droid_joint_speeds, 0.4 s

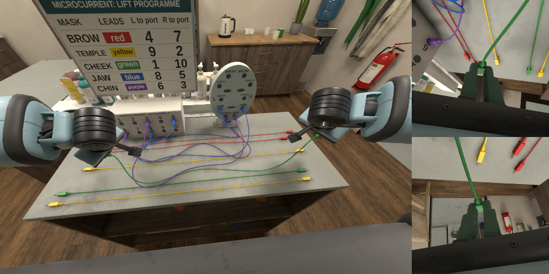R joints 135 64 -122 122 -121 96 -60, 467 -429 137, 30 -57 -76, 89 45 1, 11. L joints 124 47 -110 125 63 -99 142, 470 289 118, 38 45 -81, -87 46 -15, 11. Torso joints 455. Base. Camera 163 -8 486, 68 -7 -73, -10 -100 0

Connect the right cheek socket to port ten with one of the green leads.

[0.21, -0.09, 0.19, 0.05, 0.14, -0.12, -0.57, 1.00, 0.01, -0.12, 0.13, -0.03, -0.19, 0.41, -0.39, 1.00, 0.000, 0.000, 0.000, 0.000]
